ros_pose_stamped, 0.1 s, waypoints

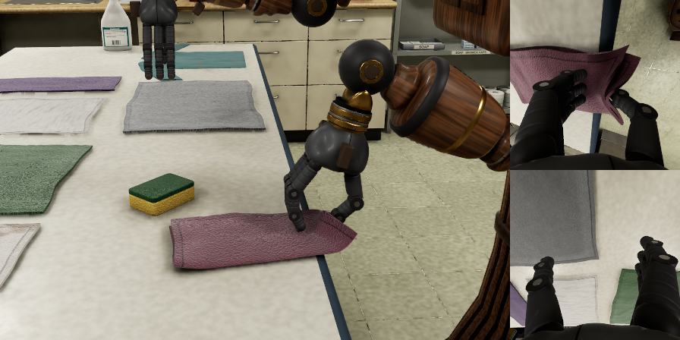R 699 -237 154, 0 0 -100, 0 100 0, 126, tips 0 -75 145, 23 74 147, 0 74 147, -23 74 147. L 453 273 25, 29 3 -96, -96 3 -29, 29, tips 0 26 145, 23 -20 147, 0 -20 147, -23 -21 147. Camera 606 1095 433, -7 -93 -37, -100 8 -1
right_pose: {position: {x: 0.6989, y: -0.2370, z: 0.1539}, orientation: {x: 0.000, y: -1.000, z: 0.000, w: 0.000}}
right_gripper: {position: 0.1261}
right_thumb: {thumb_x: 0.0000, thumb_y: -0.0753, thumb_z: 0.1451}
right_index: {index_x: 0.0230, index_y: 0.0736, index_z: 0.1467}
right_middle: {middle_x: 0.0000, middle_y: 0.0736, middle_z: 0.1467}
right_ring: {ring_x: -0.0230, ring_y: 0.0736, ring_z: 0.1467}
left_pose: {position: {x: 0.4535, y: 0.2727, z: 0.0250}, orientation: {x: -0.691, y: 0.707, z: -0.092, w: 0.117}}
left_gripper: {position: 0.0292}
left_thumb: {thumb_x: 0.0000, thumb_y: 0.0264, thumb_z: 0.1446}
left_index: {index_x: 0.0230, index_y: -0.0204, index_z: 0.1466}
left_middle: {middle_x: 0.0000, middle_y: -0.0205, middle_z: 0.1466}
left_ring: {ring_x: -0.0230, ring_y: -0.0212, ring_z: 0.1466}

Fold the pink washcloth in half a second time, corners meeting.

right_pose: {position: {x: 0.6993, y: -0.2363, z: 0.1540}, orientation: {x: 0.000, y: -1.000, z: 0.000, w: 0.000}}
left_pose: {position: {x: 0.4503, y: 0.2732, z: 0.0246}, orientation: {x: -0.690, y: 0.708, z: -0.092, w: 0.115}}
left_gripper: {position: 0.0214}
left_thumb: {thumb_x: 0.0000, thumb_y: 0.0224, thumb_z: 0.1446}
left_index: {index_x: 0.0230, index_y: -0.0154, index_z: 0.1466}
left_middle: {middle_x: 0.0000, middle_y: -0.0155, middle_z: 0.1466}
left_ring: {ring_x: -0.0230, ring_y: -0.0162, ring_z: 0.1466}
